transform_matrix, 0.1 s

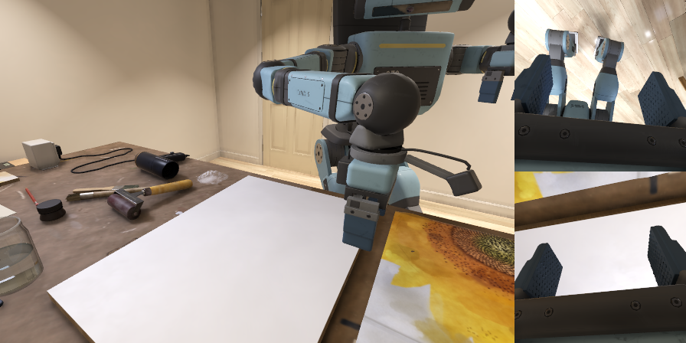R 737 -539 125, 0 0 -100, 71 -71 0, 94. L 510 -31 269, 0 0 -100, 0 -100 0, 94. Camera 1031 -766 342, -91 18 -37, 20 98 -2
right matrix: 0.707 0.707 -0.003 0.737 0.707 -0.707 0.003 -0.539 0.001 -0.004 -1.000 0.125; gripper: 0.094
left matrix: 1.000 0.001 0.000 0.510 0.001 -1.000 0.000 -0.031 0.000 0.000 -1.000 0.269; gripper: 0.094

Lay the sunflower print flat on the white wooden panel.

right matrix: 0.707 0.707 0.004 0.739 0.707 -0.707 -0.002 -0.536 0.001 0.005 -1.000 0.117; gripper: 0.082
left matrix: 1.000 0.001 0.001 0.511 0.001 -1.000 0.000 -0.031 0.001 0.000 -1.000 0.269
